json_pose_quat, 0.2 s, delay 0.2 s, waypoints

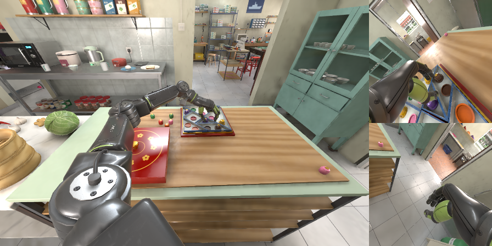R 290 -446 229, 0 0 -100, 97 -25 -1, 15, tips 15 32 125, 21 62 125, 4 62 125, -12 62 122, -27 64 109. L 572 364 80, 19 -24 -95, -56 77 -31, 38, tips 15 -20 124, 24 -74 125, 6 -73 125, -10 -41 65, -22 -39 59. Base. Head 46 37. Camera 82 61 477, 56 57 -60, 71 -70 0
{"right": {"position": [0.290, -0.446, 0.229], "rotation": [0.003, -0.792, -0.611, 0.001], "gripper": 0.015, "thumb": [0.015, 0.032, 0.125], "index": [0.021, 0.062, 0.125], "middle": [0.004, 0.062, 0.125], "ring": [-0.012, 0.062, 0.122], "little": [-0.027, 0.064, 0.109]}, "left": {"position": [0.572, 0.364, 0.080], "rotation": [0.052, -0.304, 0.940, -0.147], "gripper": 0.038, "thumb": [0.015, -0.020, 0.124], "index": [0.024, -0.074, 0.125], "middle": [0.006, -0.073, 0.125], "ring": [-0.010, -0.041, 0.065], "little": [-0.022, -0.039, 0.059]}, "base": [0.000, 0.000, 0.000], "head": [0.795, 0.649]}

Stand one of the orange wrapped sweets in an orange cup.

{"right": {"position": [0.289, -0.445, 0.229], "middle": [0.004, 0.061, 0.126], "ring": [-0.012, 0.063, 0.122], "little": [-0.027, 0.064, 0.110]}, "left": {"position": [0.501, 0.512, 0.082], "rotation": [0.067, -0.597, 0.795, -0.084], "thumb": [0.015, -0.020, 0.125], "index": [0.024, -0.074, 0.126], "middle": [0.006, -0.074, 0.126], "little": [-0.022, -0.039, 0.060]}, "base": [-0.001, 0.000, 0.000], "head": [0.804, 0.648]}
